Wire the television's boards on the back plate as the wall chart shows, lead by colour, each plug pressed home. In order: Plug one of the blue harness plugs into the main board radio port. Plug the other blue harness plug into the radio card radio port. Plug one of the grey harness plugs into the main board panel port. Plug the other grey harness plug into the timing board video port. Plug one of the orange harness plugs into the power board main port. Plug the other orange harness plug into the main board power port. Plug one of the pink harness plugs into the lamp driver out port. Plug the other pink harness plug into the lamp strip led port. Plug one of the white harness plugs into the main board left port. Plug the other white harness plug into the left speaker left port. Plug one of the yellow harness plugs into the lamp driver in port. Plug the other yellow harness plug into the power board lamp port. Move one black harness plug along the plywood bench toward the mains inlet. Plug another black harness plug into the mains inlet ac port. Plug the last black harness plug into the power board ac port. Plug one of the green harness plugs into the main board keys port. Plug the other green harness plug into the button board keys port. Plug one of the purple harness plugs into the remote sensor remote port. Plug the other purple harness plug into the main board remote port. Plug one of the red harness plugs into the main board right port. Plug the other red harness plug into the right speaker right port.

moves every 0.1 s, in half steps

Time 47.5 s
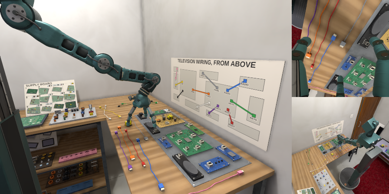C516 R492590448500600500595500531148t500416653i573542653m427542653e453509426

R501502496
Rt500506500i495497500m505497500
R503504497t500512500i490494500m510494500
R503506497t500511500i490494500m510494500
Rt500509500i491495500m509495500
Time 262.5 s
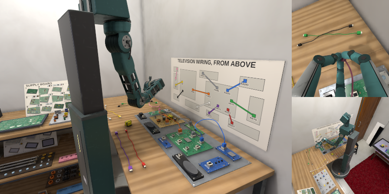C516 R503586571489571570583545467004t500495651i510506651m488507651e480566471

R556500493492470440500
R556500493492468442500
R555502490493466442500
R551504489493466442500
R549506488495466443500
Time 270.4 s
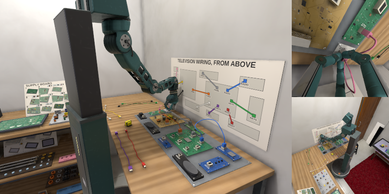C516 R545612547484588545468453582003t500496651i511506651m489506651e499550489

R497512514t500501498i472484479m527484480
R498508510t500501500i488493494m511494494
R498504506t500500501i500500501m500500501
R497500503500500500500t500499501i501500500m499500500
R496496501t500498500i501501499m499501499
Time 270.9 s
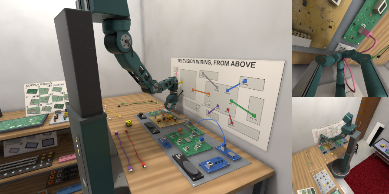C516 R545612547484588544468453582006t500496652i513508652m487507652e499551490

R496496501t500497500i501501499m499501499
R494494498t500493501i504502500m496502500
R497486490t500484500i508505500m491505500
R499476485t500483500i509505500m493504501
R503464474i504502501m496502501
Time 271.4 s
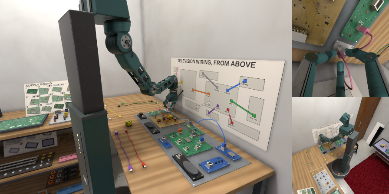C516 R545610549484589544468454582030t500478652i521512652m480512652e498553486

R502450465503498499500t500498501i499500501m500500501
R506434462507498492500t500503501i496498501m502499501
R508424471514496484500i496498500m503498500
R506430479518494479500
R504442484517492476500
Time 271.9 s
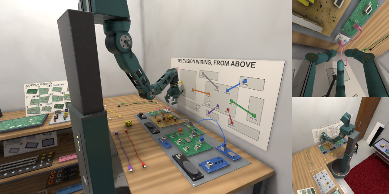C516 R547593540492585552460449577025t500480653i518510653m482510652e496558480

R500454489510488474500
R501460492502482471500
R499460491492476465500
R498458489486470457500
R495458490480466450500
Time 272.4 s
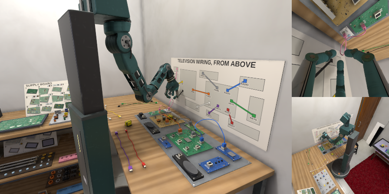C516 R549582538509587549432469567024t500480653i518510653m483510652e490561477

R495462490476466449500
R495462492474466448500
R493464489474466448500
R494464487474468450500
R493464485472468449500
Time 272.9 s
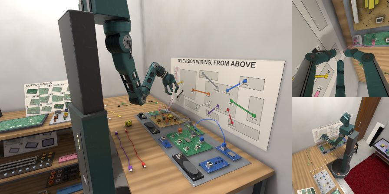C516 R549572535536586535412519544024t500480653i518510653m483510652e480565475

R492464486472468449500
R492468486472468449500
R491468488472468449500
R492468486470468449500
R492470486473472452500
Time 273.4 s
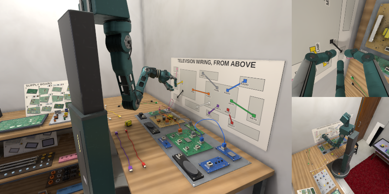C516 R549563531564572528424564508024t500480653i518510653m483510652e471569465

R493476489478476460500
R495482492484482469500
R494486493487486476500
R495492496493492485500
hold
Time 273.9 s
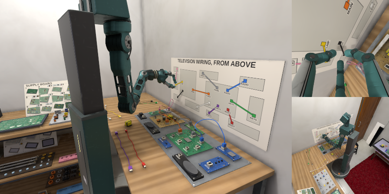C516 R549558529575560529440579491024t500480653i518510653m483510652e466571457

hold
R496502501500500500500
hold
B498500508
B494500524
B489500543
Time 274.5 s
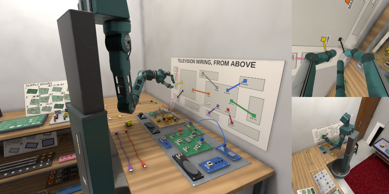C516 R544558533573560532440579488024t500480653i518510653m483510652e465571456

R489500500 B486499557
B484499566
R492500499500498500500 B483499568
B484499563
B487500553
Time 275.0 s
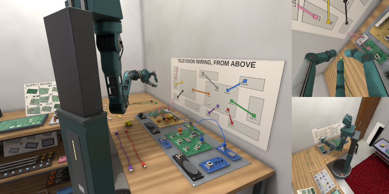C516 R513558547564560548445579475024t500480653i518510653m483510652e454571454

B491500537
B496500518
R498504499
R501504498
hold
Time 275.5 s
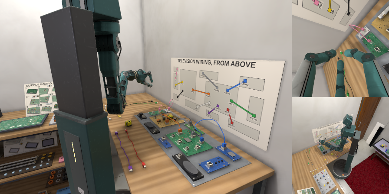C516 R507558549561560551446579472024t500480653i518510653m483510652e451571453

hold
hold
hold
hold
hold
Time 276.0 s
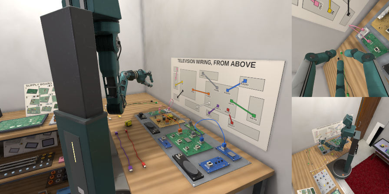C516 R507558548562560551446579472024t500480653i518510653m483510652e451571453

R482504504500494500500
R459510513501488498500
R434516523501482498500
R417524529499478497500
R400526536499472496500
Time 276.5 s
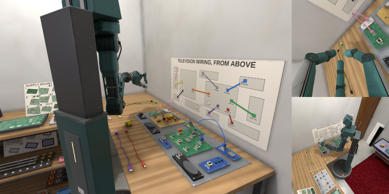C516 R494561554555559559451580465024t500480653i518510653m483510652e450571451

R389532542499466496500
R382534544501464496500
R382534544501464498500
R380532543499466497500
R381532546499466496500
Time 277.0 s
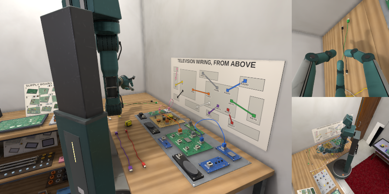C516 R464569566537558573467582453024t500480653i518510653m483510652e448571450

R381534546501464496500
R382534544501464498500
R382532544499466497500
R382532544499466497500
R382532544499464497500
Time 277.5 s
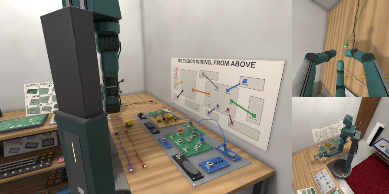C516 R434577578515557581485582445024t500480653i518510653m483510652e445570456

R382532544499464497500
R384532543499466497500
R391530541499468497500
R404526535497470497500
R419520530497474497500
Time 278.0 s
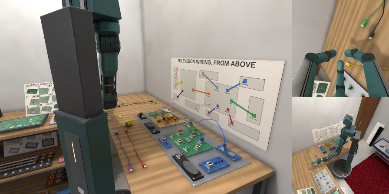C516 R406584589494558581504582442024t500480653i518510653m483510652e438567467

R439514522498480499500
R458510515498488499500
R479506505498494499500
hold
hold
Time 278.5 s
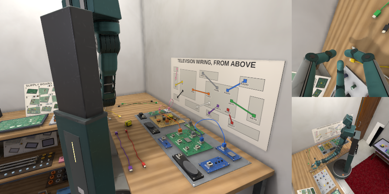C516 R398586592488559580508581442024t500480653i518510653m483510652e434565472

hold
hold
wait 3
R498504495
R498514495e503508522
R497532497e503526522
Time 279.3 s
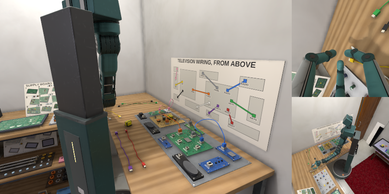C516 R399588591488559580508581442024t500480653i518510653m483510652e435566472

R498546499e502538524
R498556499e502538524
R497556497e502536524
R497548497e503534522
R497542497e503534522
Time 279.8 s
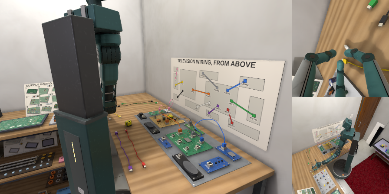C516 R399601592488559580508581442024t500480653i518510653m483510652e435578472

R499540497e503536522
R499538497e503536522
R499528497e503534522
hold
hold
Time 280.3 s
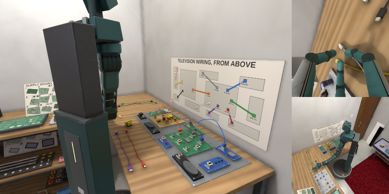C516 R399608592488559580508581442024t500480653i518510653m483510652e435588472

hold
hold
hold
R495508509t500501500i499500500
R494516521503500499500
R494522534
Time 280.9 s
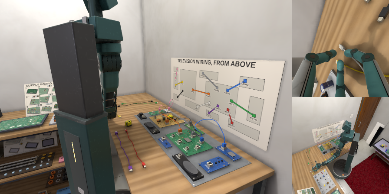C516 R398609594488558580508581442023t500480653i517510653m483510652e434587474

R494526538
R493522536
R492518527
R495510515
R495504507
